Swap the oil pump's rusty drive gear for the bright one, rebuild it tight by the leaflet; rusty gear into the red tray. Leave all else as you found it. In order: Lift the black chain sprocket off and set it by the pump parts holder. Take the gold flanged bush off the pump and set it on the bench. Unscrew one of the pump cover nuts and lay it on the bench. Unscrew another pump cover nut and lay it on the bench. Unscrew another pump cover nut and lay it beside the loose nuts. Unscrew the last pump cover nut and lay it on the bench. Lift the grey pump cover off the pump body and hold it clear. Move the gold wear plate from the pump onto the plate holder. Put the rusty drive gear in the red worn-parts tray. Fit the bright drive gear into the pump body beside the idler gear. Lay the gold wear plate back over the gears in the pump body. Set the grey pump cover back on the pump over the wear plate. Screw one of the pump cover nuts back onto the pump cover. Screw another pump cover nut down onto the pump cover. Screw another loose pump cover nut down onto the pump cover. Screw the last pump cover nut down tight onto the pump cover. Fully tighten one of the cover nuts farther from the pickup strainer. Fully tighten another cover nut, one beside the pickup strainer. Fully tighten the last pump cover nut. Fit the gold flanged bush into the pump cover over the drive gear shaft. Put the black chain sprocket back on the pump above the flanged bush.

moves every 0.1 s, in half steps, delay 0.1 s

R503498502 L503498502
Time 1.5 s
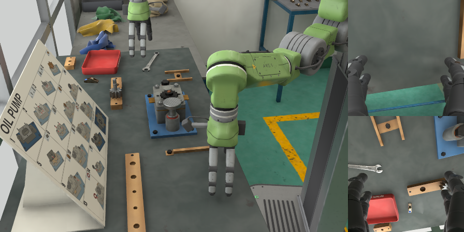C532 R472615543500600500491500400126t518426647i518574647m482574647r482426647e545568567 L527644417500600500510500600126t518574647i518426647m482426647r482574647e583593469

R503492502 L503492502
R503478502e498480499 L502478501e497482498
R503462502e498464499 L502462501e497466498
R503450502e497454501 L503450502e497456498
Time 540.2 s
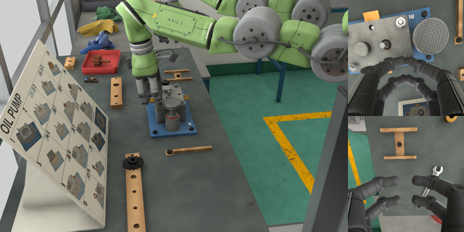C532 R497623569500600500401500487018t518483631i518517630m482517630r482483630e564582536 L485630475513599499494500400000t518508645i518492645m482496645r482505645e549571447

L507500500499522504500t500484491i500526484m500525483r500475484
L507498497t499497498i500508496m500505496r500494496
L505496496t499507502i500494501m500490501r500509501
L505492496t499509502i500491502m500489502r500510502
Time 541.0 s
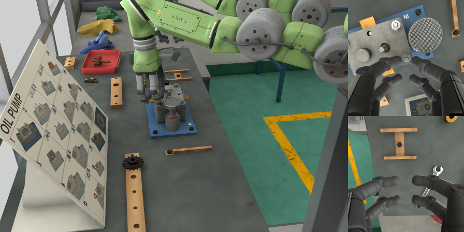C532 R497623569500600500401500487018t518483631i518517630m482517630r482483630e564582536 L485627475510599498481500402018t518517647i518483647m482485647r482515647e550571447

hold
hold
hold
L506490499502500504500
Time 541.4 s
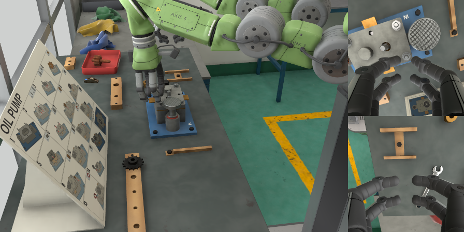C532 R497623569500600500401500487018t518483631i518517630m482517630r482483630e564582537 L485626476510599497481499402016t518516647i518484646m482484647r482516647e550571447

L508482503503500509500
L515478517504498512500
L522476532504496515500
L528480551503494514500
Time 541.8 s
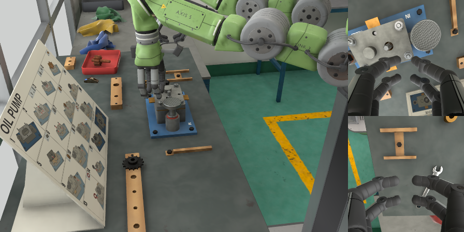C532 R497623569500600500401500487018t518483631i518517630m482517630r482483630e564582537 L487622478503600500482500402016t518516647i518484646m482484647r482516647e556573447

L536488565501492513500
L538494572502490511500
L538500572502490508500
L533508561501492506500
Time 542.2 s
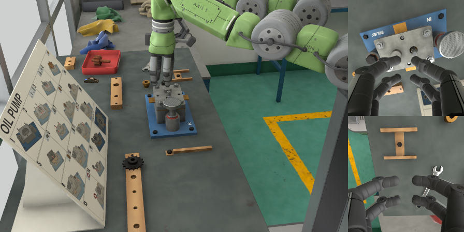C532 R497623569500600500401500487018t518483631i518517630m482517630r482483630e564582537 L493620492494600501488500401016t518516647i518484646m482484647r482516647e562574453

L525514546501494506500
L515518527502496504500
L508518513
L506512502
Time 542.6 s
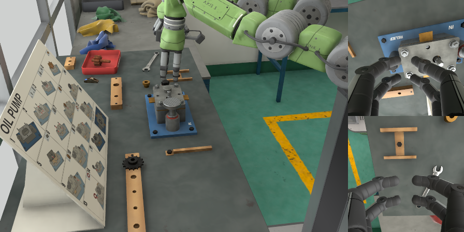C532 R497623569500600500401500487018t518483631i518517630m482517630r482483630e564582536 L497624501490600501492500400016t518516647i518484646m482484647r482516647e564576455

L504504498
hold
hold
L503504499499502502500
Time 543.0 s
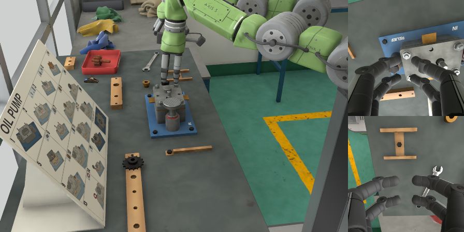C532 R497623569500600500401500487018t518483631i518517630m482517630r482483630e564582536 L497625502490600501492501400016t518516647i518484646m482484647r482516647e565577455

L503508499499504502500
L503512499500504500500
L501514498500504500500
L502514497500504500500
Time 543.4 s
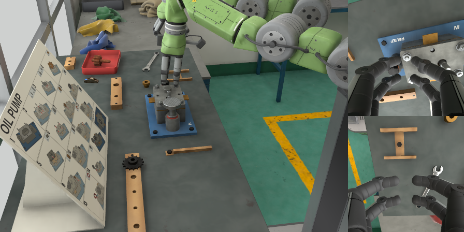C532 R497623569500600500401500487018t518483631i518517630m482517630r482483630e564582536 L497627502490600501489500401016t518516647i518484646m482484647r482516647e565578456

L504512498
hold
hold
hold
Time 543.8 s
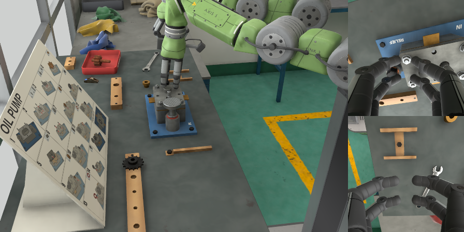C532 R497623569500600500401500487018t518483631i518517630m482517630r482483630e564582536 L497629502490600501488500401016t518516647i518484646m482484647r482516647e565579455

Lt500495500i500505500m500506500r500495500e499516502
hold
Lt500495500r500495500
L501500498t500501500i500505500m500506500r500494500
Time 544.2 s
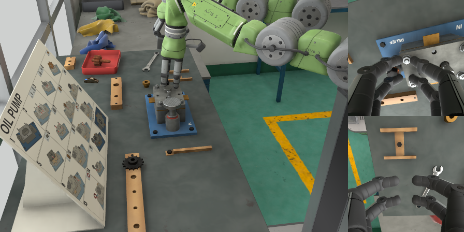C532 R497623569500600500401500487018t518483631i518517630m482517630r482483630e564582536 L497629502490600501488500401009t518513647i518487647m482489647r482512647e565580455

Li500501500m500506500r500494500
Lm500506500r500494500
Lt500493498i500508497m500508497r500493497
Lt500481492i500524488m500521487r500479487
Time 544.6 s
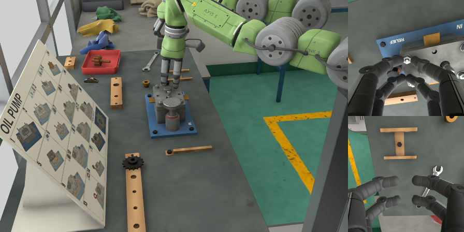C532 R497623569500600500401500487018t518483631i518517630m482517630r482483630e564582537 L497629502490600501488500401010t518515647i518488647m482494647r482507647e565580456

Lt500498500i500501501m500502500r500498500
Lt500496498i500505498m500508497r500492497
Lt500499499i500505497m500510496r500490496
Lt500498498i500507496m500512494r500488494
Lt500497499i500508497m500514494r500486494
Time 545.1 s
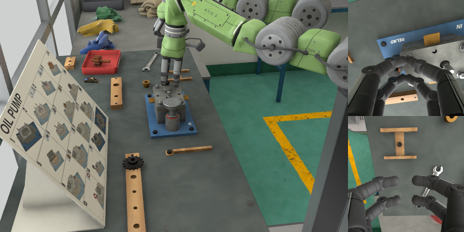C532 R497623569500600500401500487018t518483631i518517630m482517630r482483630e564582537 L497629502490600501488500401000t518508645i518493645m482495647r482506647e564580456

Lt500496498i500509496m500515492r500485493
Lt500495498i500510495m500516492r500484492
Lt500494497i500512494m500517491r500483491
Lt500493497i500513494m500519490r500482490
Lt500492496i500514493m500520489r500480489
Lt500491496i500515492m500521488r500479489
Lt500490496i500516492m500522488
Lt500490495i500518491m500523487r500477487
Lt500489494i500519490m500524486r500476486
Lt500488494i500520489m500525485r500475485
Lt500487493i500521488m500527484r500474484
Lt500486493i500522487m500528483r500473484
Li500523486m500529482r500472482
Lt500485492i500525486m500530481r500471482
Lt500484491i500526484m500531480r500470480
Lt500483491i500527484m500532479r500469480
Lt500482490i500528483m500533478r500468479
Li500529482m500534477r500467478
L504504498500516500500t500481489i500530481m500534476r500466477
L504504501500540500500t500480488i500531479m500535475r500465475
L506504502500556500500t500479488m500536474r500464475
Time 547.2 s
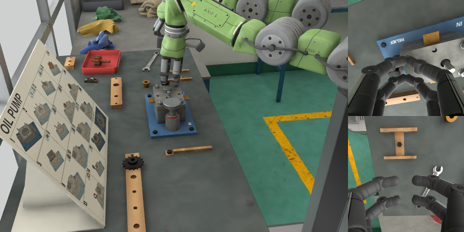C532 R497623569500600500401500487018t518483631i518517630m482517630r482483630e564582536 L497629503491600502480500402000t518508645i518494645m482496646r482505646e564580456

L506504502499560502500t500479487i500532478m500537473r500463474
L506504502499562502500t500478486i500533476m500538471r500462472
L508504503500562500500
L506504502500560500500
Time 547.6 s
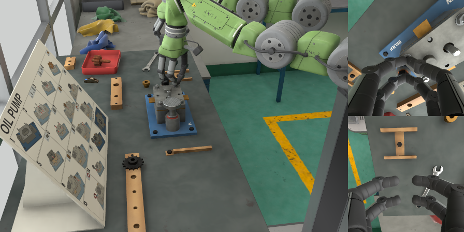C532 R497623569500600500401500487018t518483631i518517630m482517630r482483630e564582536 L498629504492600506441500420000t518508645i518494645m482496646r482505646e564582455

L506504502500560500500
L507504500500562500500
L507504500502562501500
L507504500502560501500
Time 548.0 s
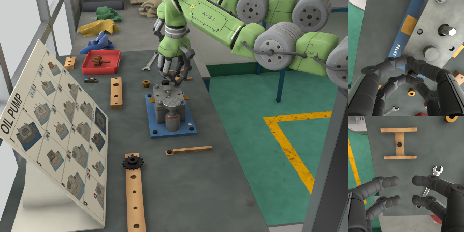C532 R497623569500600500401500487018t518483631i518517630m482517630r482483630e564582536 L500629505496600509412500453000t518507644i518493645m482496646r482505646e564583455

L508504498500560500500
L508504498499562502500
L508504498501562503500
L508504498502562501500
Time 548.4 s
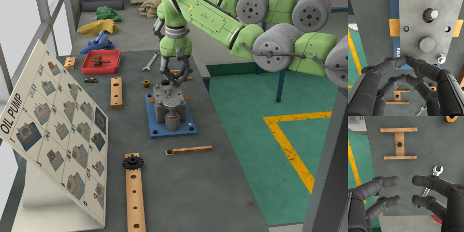C532 R497623569500600500401500487018t518483631i518517630m482517630r482483630e564582537 L502629506500600510400500500000t519507644i518493645m482496646r482505646e563584455

L508504496500562500500
L508504496500562500500
L508504496500562500500i500535476
L506502494500548500500t499481489i500531480m500534476r500467477
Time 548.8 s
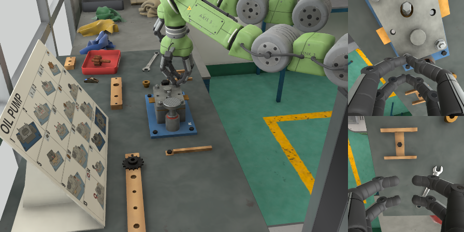C532 R497623569500600500401500487018t518483631i518517630m482517630r482483630e564582537 L504629505504600509409500542000t520507644i518492645m482496646r482505646e562584456

L503500495502524501500t499492496i500516492m500516490r500484490
L501496496t499505501i500498500m500495499r500504499
L499494497t499509502i500492501m500489500r500511500
L501488498500502500500t499510503i500491501r500510501
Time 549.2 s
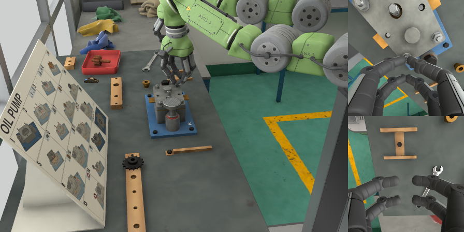C532 R497623569500600500401500487018t518483631i518517630m482517630r482483630e564582537 L504628505505600509414500551004t519511645i518491646m482492646r482508645e562584456

L503482499t500506502i500492501m500492501
L504482498i500497501
L504486498
Lt500499500
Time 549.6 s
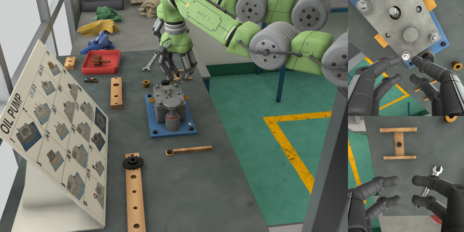C532 R497623569500600500401500487018t518483631i518517630m482517630r482483630e564582536 L503625505505600508414500552017t519517647i518483647m482484647r482515647e562583456

L503496499i500501500
hold
hold
R502500497 L502498497
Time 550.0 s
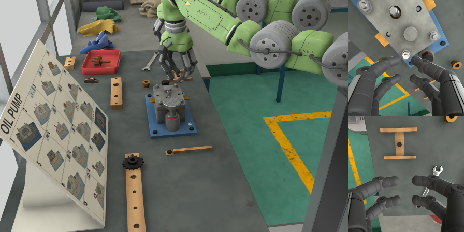C532 R497623569500600500401500487018t518483631i518517630m482517630r482483630e564582536 L504625505505600508414500552016t519516647i518484647m482484647r482515647e561582456

R498502489 L502490497496498502500t500506500i500495500m500495500r500506500
R490506479 L503482492494498506500t500511500i500489500m500489500r500512500
R480512462 L496474481491492506500t500516500i500484500m500484500r500516500
R469518445 L490472464489486505500t500514500i500485500m500485500r500515500
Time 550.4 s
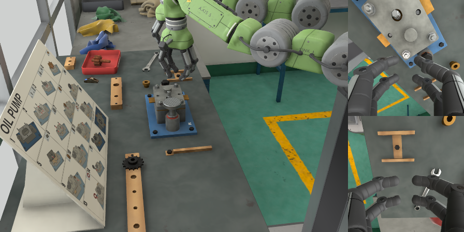C532 R495625566500600500401500487018t518483631i518517630m482517630r482483630e564583536 L503623504503600506414500550029t519523647i518478647m482478647r482522647e562581457

R459524429 L480476440492478504500
R453528420 L473486422494470501500e497482469
R451530416 L468492411497466501500
R452530417 L468496408497464501500m500499500
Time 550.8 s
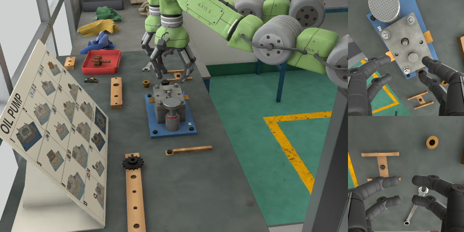C532 R486630551501600500401501487018t518483631i518517630m482517630r482483630e559587532 L498618491500600501406500534052t519535647i518466647m482466647r482534647e562578453

R458534426 L469500407500464500500
R464536435 L467498405500464500500
R475538452 L469500407500464500500
R484534470 L469502407498466499500
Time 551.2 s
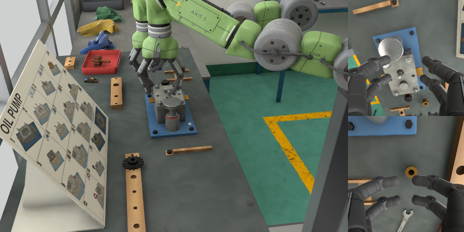C532 R477638536501600500401501487018t518483631i518517630m482517630r482483630e552591527 L491618471500600501400500508053t519535647i518466647m482465647r482535647e560577444

R495520487 L468506408497472501500
R501506496 L468510408499478502500
L468518411499486502500
L470526412
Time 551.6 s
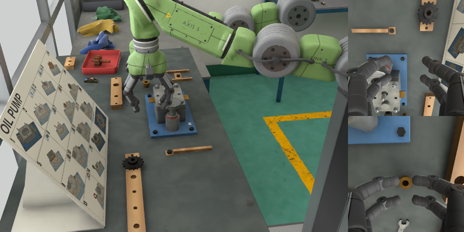C532 R475642534500600500401500487018t518483631i518517630m482517630r482483630e551593526 L482621450500600500401500487053t519535647i518466647m482465647r482535647e556578434

L470532412
L471534415
L474540427
L482546442
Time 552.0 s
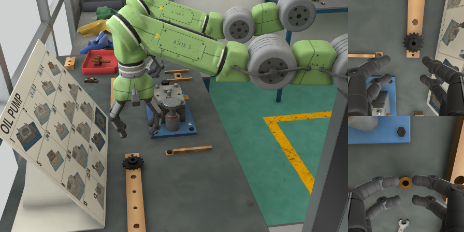C532 R475642534500600500401500487018t518483631i518517630m482517630r482483630e551593526 L476628434501600500401501487053t519535647i518466647m482465647r482535647e552581429

L489546463
L496542481
L500526493
hold
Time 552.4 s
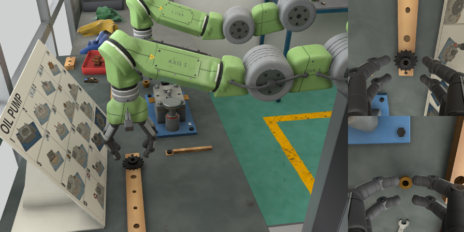C532 R475642534500600500401500487018t518483631i518517630m482517630r482483630e551594526 L474638427500600500401500487053t519535647i518466647m482465647r482535647e550586425

hold
hold
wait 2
L503500502
hold
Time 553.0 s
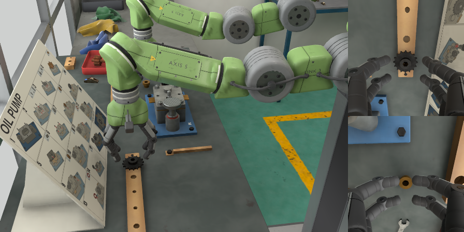C532 R475642534500600500401500487018t518483631i518517630m482517630r482483630e551593526 L474638427500600500401500487053t519535647i518466647m482465647r482535647e551586425

hold
hold
R503506499
R503514499
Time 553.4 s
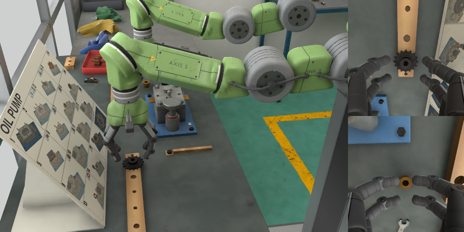C532 R475642534500600500401500487018t518483631i518517630m482517630r482483630e551593526 L474638427500600500401500487053t519535647i518466647m482465647r482535647e551586425

R503520499
R503522499
R503522499
R503518499
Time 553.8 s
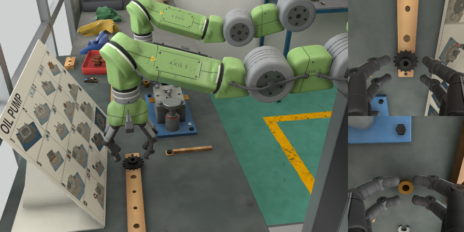C532 R475648534500600500401500487018t518483631i518517630m482517630r482483630e552596526 L474638427500600500401500487053t519535647i518466647m482465647r482535647e551586425

R503510499
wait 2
Rt500503500i500498500m500497500r500503500
Rt500505500i500495500m500495500r500505500
Rt500505500
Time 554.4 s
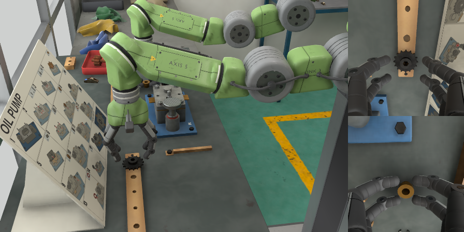C532 R475649534500600500401500487016t518484631i518516630m482516630r482484631e552597526 L474638427500600500401500487053t519535647i518466647m482465647r482535647e551586425

Rt500504500i500495500m500495500r500505500
Rt500503500i500495500m500495500r500505500
Rt500503500i500495500m500495500r500505500
Rt500503500i500495500m500495500r500505500
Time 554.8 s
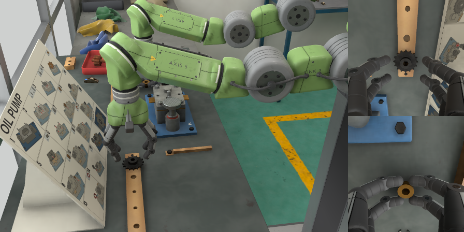C532 R475649534500600500401500487006t518489631i518511630m482511631r482489631e552597526 L474638427500600500401500487053t519535647i518466647m482465647r482535647e551586425

Rt500504500i500495500m500495500r500505500
Rt500504500i500496500m500496500
Rt500500499i500499499m500499499r500501499
Rt500505496i500491495m500491494r500509494
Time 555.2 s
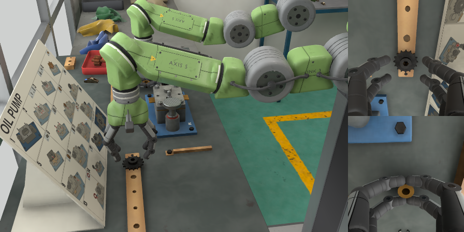C532 R475649534500600500401500487000t518493631i518507631m482507631r482493631e552597526 L474638427500600500401500487053t519535647i518466647m482465647r482535647e551586425

Rt500510492i500484489m500483488r500517488
Rt500514490i500480485m500479485r500521485
Rt500512492i500483487m500480486r500520486
hold
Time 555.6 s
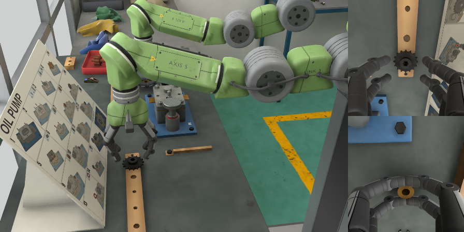C532 R475649534500600500401500487000t518495629i518504629m482504630r482496630e552597526 L474638427500600500401500487053t519535647i518466647m482465647r482535647e551586425

Ri500482487r500519486
Rm500481486
Rt500512492
R501494498
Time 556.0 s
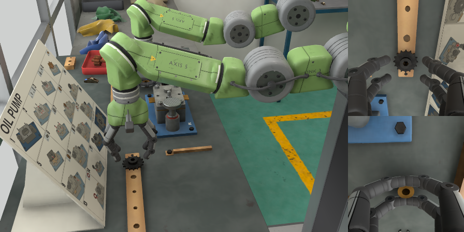C532 R475649534500600500401500487000t518495630i518504630m482504631r482496631e552597526 L474638427500600500401500487053t519535647i518466647m482465647r482535647e551586425

R503486499t500511493i500483488m500482487r500518487
R503470499t500509494i500485490m500485489r500515489
R504456498i500487491m500486490r500514490
R503442495t500508495i500488492m500488491r500513491
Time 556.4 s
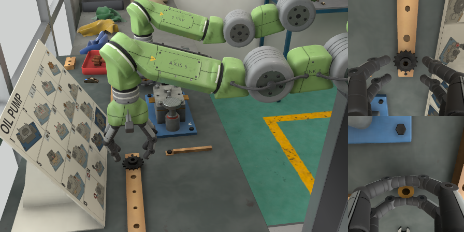C532 R475645534500600500401500487000t518495630i518503631m482504631r482496631e552595526 L474638427500600500401500487053t519535647i518466647m482465647r482535647e551586425

R507434490
R514436476
R520442460t500507495i500489492m500489492r500511492
R528454441
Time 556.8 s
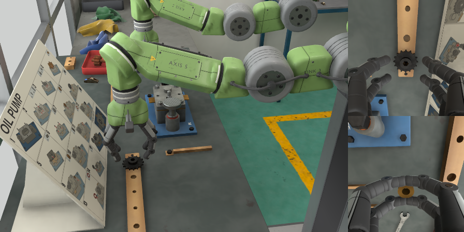C532 R476634531499600500401499487000t518496631i518504631m482504631r482496631e552590525 L474638427500600500401500487053t519535647i518466647m482465647r482535647e551586425

R532464428
R535472420
R537478417
R537484417
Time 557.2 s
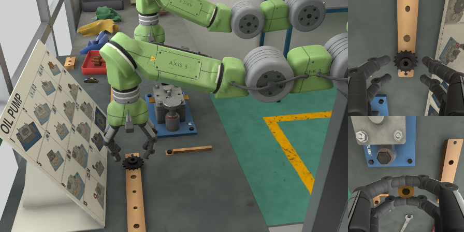C532 R482625517499600500401499487000t518495631i518504631m482504631r482496631e556587520 L474638427500600500401500487053t519535647i518466647m482465647r482535647e551586425

R536490415 L503498499
R536494415
R534498417
R533500423
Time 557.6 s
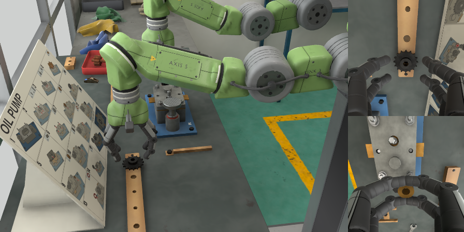C532 R489623499499600500401500487000t518495631i518504631m482504631r482496631e561587514 L474638427500600500401500487053t519535647i518466647m482465647r482535647e551586425

R530502434
R524504451
R516506470
R507504486
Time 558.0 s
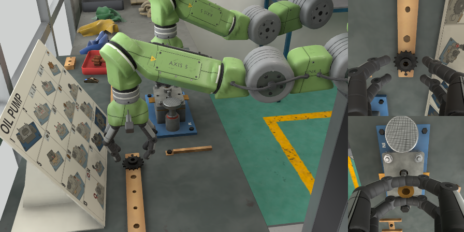C532 R495624485500600501401500487000t518495631i518504631m482504631r482496631e563589510 L474638427500600500401500487053t519535647i518466647m482465647r482535647e551586425

hold
hold
hold
hold
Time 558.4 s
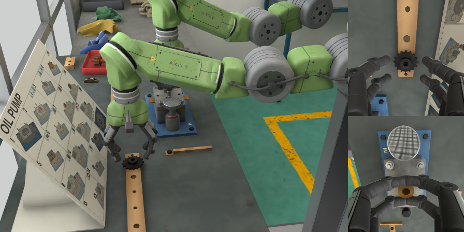C532 R496625483500600500401500487000t518495631i518504631m482504631r482496631e563589509 L474638427500600500401500487053t519535647i518466647m482465647r482535647e551586425

hold
R503498502
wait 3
R503502502
R503504502
